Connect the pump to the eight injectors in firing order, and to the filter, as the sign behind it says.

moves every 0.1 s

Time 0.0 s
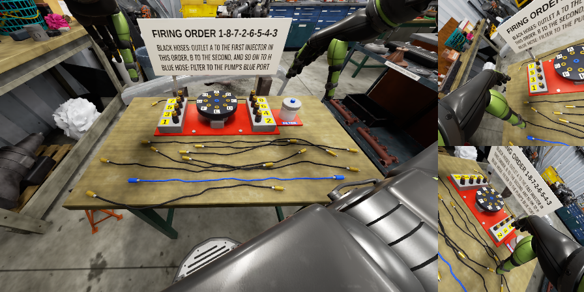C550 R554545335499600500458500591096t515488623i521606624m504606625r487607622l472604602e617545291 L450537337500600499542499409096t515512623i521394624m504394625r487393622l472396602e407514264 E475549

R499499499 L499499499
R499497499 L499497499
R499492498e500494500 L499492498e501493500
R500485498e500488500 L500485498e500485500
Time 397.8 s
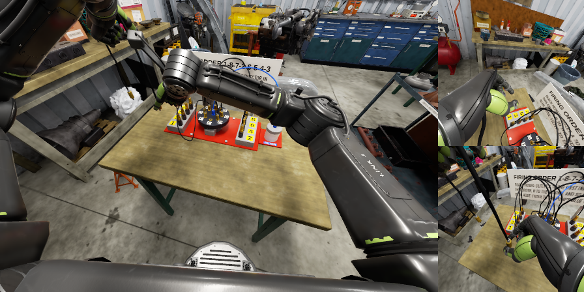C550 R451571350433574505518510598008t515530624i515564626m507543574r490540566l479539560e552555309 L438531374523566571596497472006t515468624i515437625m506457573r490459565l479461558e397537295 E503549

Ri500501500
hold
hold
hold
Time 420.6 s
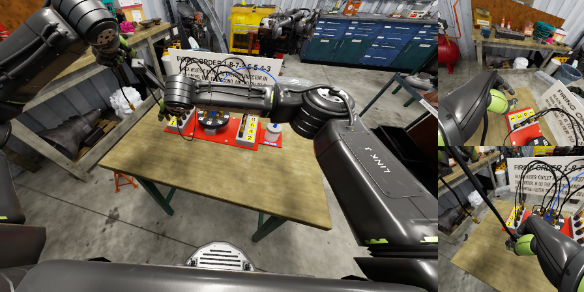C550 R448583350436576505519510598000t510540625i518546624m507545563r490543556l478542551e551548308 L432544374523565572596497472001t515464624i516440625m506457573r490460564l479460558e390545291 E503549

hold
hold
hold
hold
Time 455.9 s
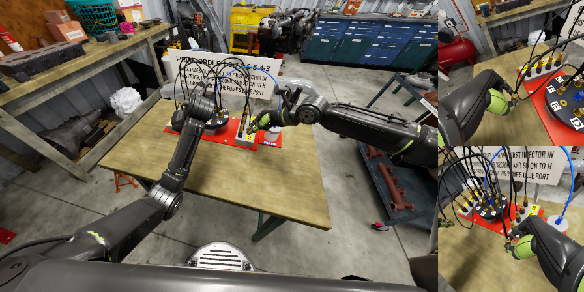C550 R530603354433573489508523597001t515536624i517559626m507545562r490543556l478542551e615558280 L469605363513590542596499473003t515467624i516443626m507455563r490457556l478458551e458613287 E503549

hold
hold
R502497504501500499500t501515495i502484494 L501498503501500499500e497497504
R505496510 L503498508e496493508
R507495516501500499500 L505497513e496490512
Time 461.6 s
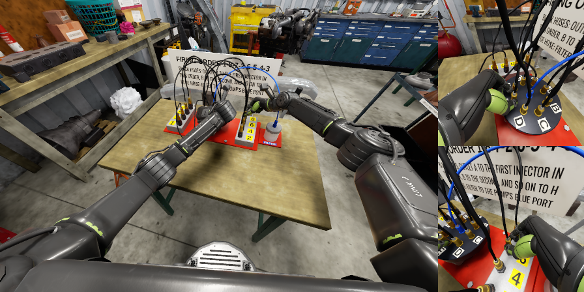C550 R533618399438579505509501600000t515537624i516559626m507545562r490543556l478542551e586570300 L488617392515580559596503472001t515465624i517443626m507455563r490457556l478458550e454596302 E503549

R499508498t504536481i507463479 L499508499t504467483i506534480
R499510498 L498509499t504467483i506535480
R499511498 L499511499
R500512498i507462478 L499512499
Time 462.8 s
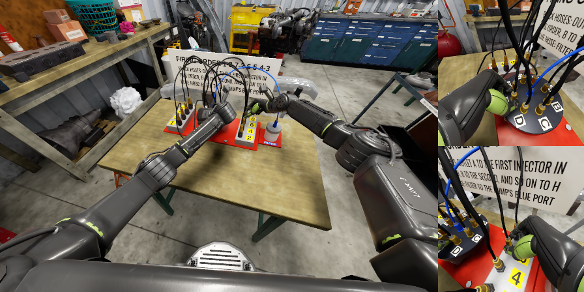C550 R533620398439579505509501600005t515533624i516562626m507545562r490543556l478542551e586571300 L488619391515580558596503472006t517468623i516440626m507455563r490457556l478458550e454597301 E503549

R500497497t500492500m500497504r501497503l501497503 Lt499506500i499493499m500500504r500503503l501502505
R503494498t500495500i499503499m500500506r500498506l500499504 L498496495t499503501i499496500m500501504r500502506l501502504
R506491498t500499500i499500500m500500506r500499504l501499503 L497495493m499501507r500501504l501502506
R508488497m499500506r500500503l501500506 L496495490m499500504r500500503l500500503
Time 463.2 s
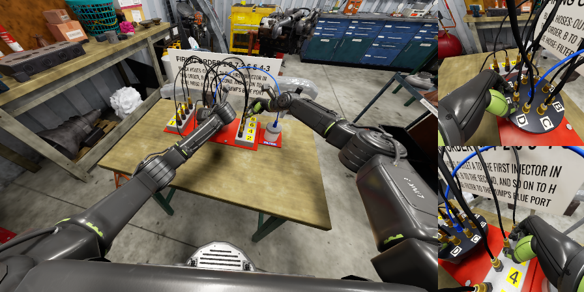C550 R535618398439579505509501600013t515528624i515567625m507544569r490540561l478540555e587570299 L488618389515580558596503472012t516473624i515434626m506456569r490459561l478461556e453598301 E503549

R510487495i500499500m499499505r500500502 L495496487m500499504r500500502l500500503
R510484490r500500502e515490493 L494496482m500500502r500500502
R509482482m500500502r500500502e522487490 L493495477m500500502r500500502l500500502
R505481472m500501502r500500502e528484486 L491496472m500500502r500500502
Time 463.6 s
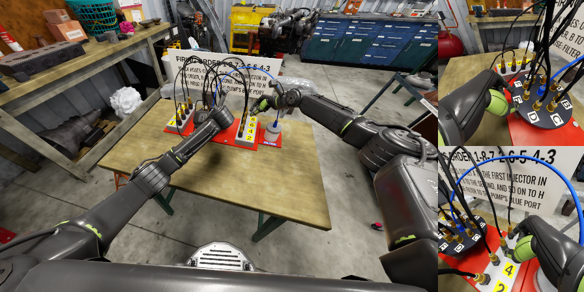C550 R539611393439579505509501600011t515528624i515566625m506543573r490540564l479539559e595566296 L485616381515580558596503472012t516472624i515434626m506456572r490460563l478460558e448602298 E503549

R501483464r500500502e530485481 L489496468m500500502r500500502l501500501e482512491
R498486459r500500502 L487497468r500500502e481511491
R497488458500500500500 L486496470l501501501e482510490
R496492457 L485496471m500500501e483510490
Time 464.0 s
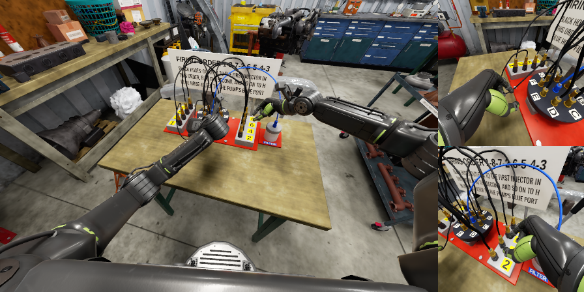C550 R539606379439579506509500600012t515528624i515566625m506544574r490540566l479540559e609560287 L481615370515580558596503472012t516472624i515434626m506456574r490460565l479460559e440607294 E503549

R497494457 L483495472
R498496457 L482495474e490515484
R499497457 L480494475e503524475
R500499457 L479494476e509526470
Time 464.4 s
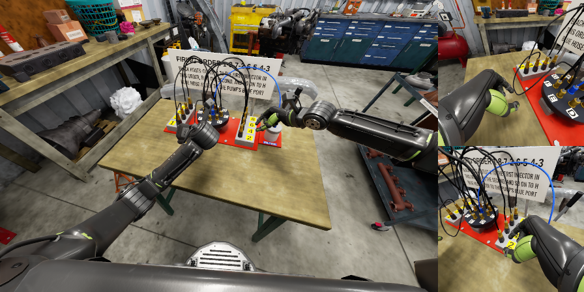C550 R539604359439579506510500600012t515528624i515566625m506544574r490540566l479540559e618558276 L472612357515580558596502472012t516472624i515434626m506456574r490460566l479461560e436614286 E503549

R500499457 L477495476e507522471
R500499458 L477494478e504518475
R500500460 L478495479e503514478
R499500466 L481495482e501510482
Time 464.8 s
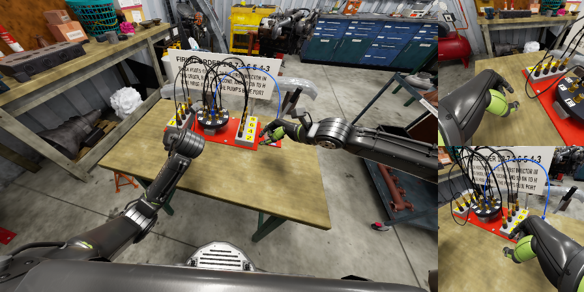C550 R540604342439579506510500600012t515528624i515566625m506544574r490540566l479540559e625559265 L463610348515580558596502472012t516472624i515434626m506456574r490460566l479461560e438623275 E503549

R500500473 L484496486e500507487
R500500479 L487497490e500505491
R500500484 L490497492e500504493
R499499488 L493497493e501502495
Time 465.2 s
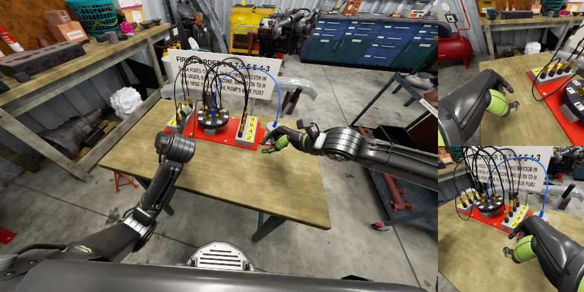C550 R541604333439579506509500600012t515528624i515566625m506544574r490540566l479540559e628559259 L458609344515580558596502472012t516472624i515434626m506456574r490460566l479461560e438625270 E503549

R499499490 L495498494e500502496
R499499494 L496499497
hold
hold
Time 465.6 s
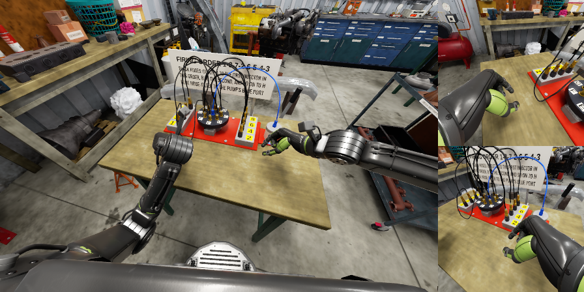C550 R541604332439579506509500600012t515528624i515566625m506544574r490540566l479540559e629559257 L457609343515580558596502472012t516472624i515434626m506456574r490460566l479461560e438626269 E503549

hold
hold
hold
R499499499
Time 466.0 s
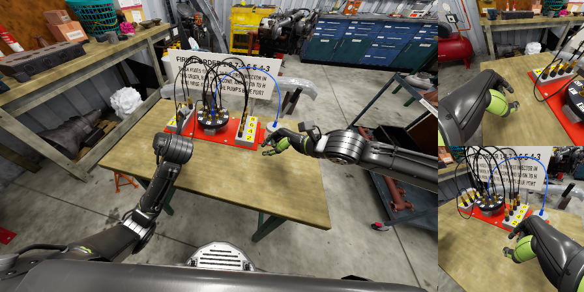C550 R541604332439579506509500600012t515528624i515566625m506544574r490540566l479540559e629559257 L457609343515580558596503472012t516472624i515434626m506456574r490460566l479461560e438626269 E503549

hold
L499499499
hold
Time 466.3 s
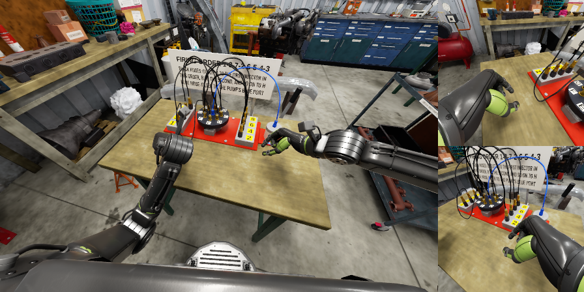C550 R541604332439579506509500600012t515528624i515566625m506544574r490540566l479540559e629559257 L457609343515580558596503472012t516472624i515434626m506456574r490460566l479461560e438626269 E503549

hold
hold
hold
hold
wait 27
done
